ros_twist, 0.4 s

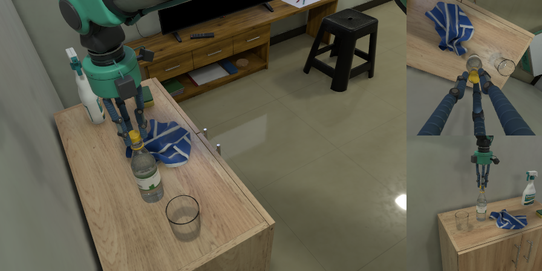R 384 884 1037, 0 0 -100, 34 -94 0, 30. Camera -75 538 1532, 68 26 -69, 28 -96 -8

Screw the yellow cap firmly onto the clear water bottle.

twist: {linear: {x: 0.000, y: -0.001, z: -0.027}, angular: {x: 0.00, y: 0.00, z: 0.00}}
gripper: {position: 0.000}
